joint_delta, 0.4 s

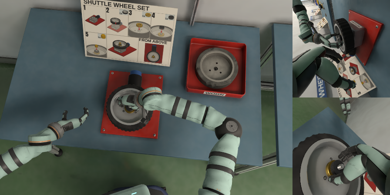R joints 81 45 -70 96 97 -59 19, 519 -12 123, 0 0 -100, 43 90 0, 50, tips 13 8 104, 20 71 105, 5 71 105. L joints 47 85 -48 131 55 -28 -21, 493 200 182, 82 0 -57, 0 100 -1, 64, tips 13 -1 104, 17 -78 105, 4 -77 105. Torso joints 236. Base. Camera 142 -63 1324, 33 -2 -95, -7 -100 0

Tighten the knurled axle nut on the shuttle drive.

R486477531435644455264478t500512500i500488500m500488500 L500500501501499499501501t500500500i500500500m500500500 B500500500
